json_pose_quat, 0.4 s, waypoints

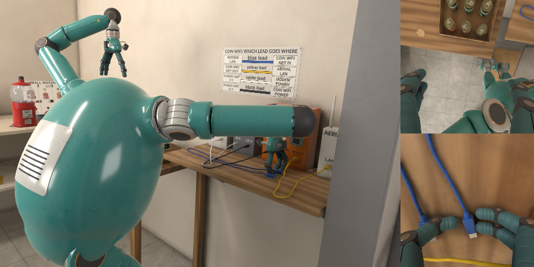R 502 -371 821, 2 -13 -99, 100 -9 4, 24, tips 0 -21 130, 12 20 130, -12 20 131. L 276 333 1167, 0 0 -100, 0 -100 0, 126, tips 0 75 145, 12 -74 147, -12 -74 147. Base. Camera -534 -771 1209, 78 59 -22, 61 -79 4
{"right": {"position": [0.502, -0.371, 0.821], "rotation": [0.057, 0.737, 0.672, -0.036], "gripper": 0.024, "thumb": [0.000, -0.021, 0.130], "index": [0.012, 0.020, 0.130], "middle": [-0.012, 0.020, 0.131]}, "left": {"position": [0.276, 0.333, 1.167], "rotation": [0.000, -1.000, 0.000, 0.000], "gripper": 0.126, "thumb": [0.000, 0.075, 0.145], "index": [0.012, -0.074, 0.147], "middle": [-0.012, -0.074, 0.147]}, "base": [0.000, 0.000, 0.000]}

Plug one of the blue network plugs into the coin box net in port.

{"right": {"position": [0.505, -0.371, 0.821], "rotation": [0.061, 0.658, 0.750, -0.029], "gripper": 0.025, "thumb": [0.000, -0.020, 0.130], "index": [0.012, 0.021, 0.131]}}
